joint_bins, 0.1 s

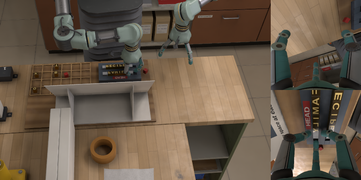R joints 78 8 -85 97 -141 117 85, 444 42 905, 0 0 -100, -81 59 0, 30, tips 0 -23 146, 21 12 147, -18 11 146. L joints 104 52 -104 115 -115 101 -60, 443 261 990, 0 0 -100, 0 -100 0, 142, tips 0 82 147, 71 -41 147, -71 -41 147. Torso joints 375. Base. Camera 1572 -190 2214, -60 14 -78, 19 98 2

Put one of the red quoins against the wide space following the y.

131 137 126 137 133 125 111 54 128 128 128 128 128 128 128 128 128 128 128 128 128 128 128 128 255 128 128 128 128 128 128 128 128 128 128 128 128 128
